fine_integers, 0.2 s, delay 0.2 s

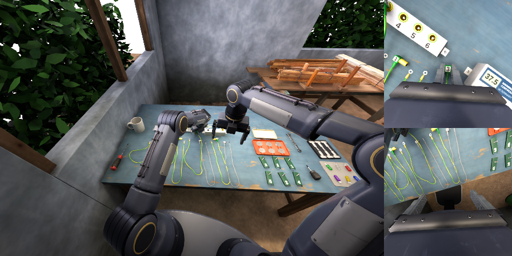R 445 -29 308, 0 0 -100, 0 -100 0, 110. L 694 168 37, 27 25 -93, 68 -73 0, 15. Camera 52 21 750, 67 19 -72, 27 -96 0
44515,-2916,30795,31414,-15,-19,11000,69402,16818,3717,-27531,-10807,-5320,1473

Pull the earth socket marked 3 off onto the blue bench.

44520,-2906,30791,31413,-15,-8,11000,69437,16835,3429,-27532,-10807,-5328,3173
